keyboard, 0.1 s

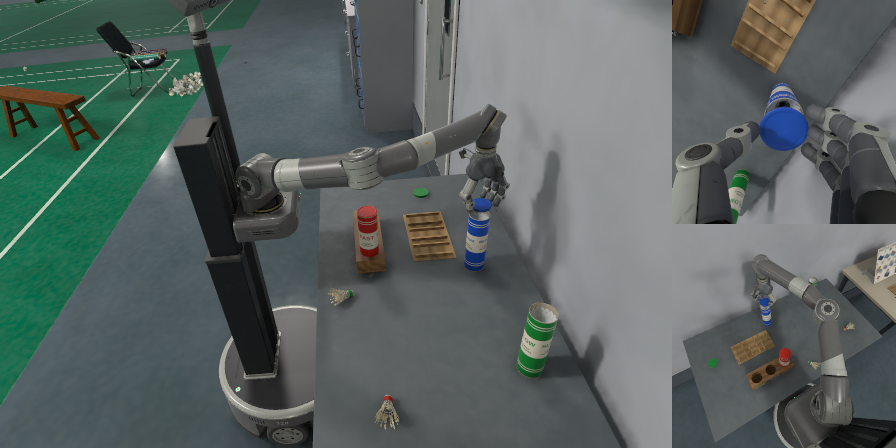R 396 849 1223, 3 100 2, 87 -3 49, 65, tips 0 -45 176, 30 37 178, 0 43 179, -30 37 178. Base. Camera 1133, -6 59 80, 100 9 0

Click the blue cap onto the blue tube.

> f1 x15 thumb 0 1 -1
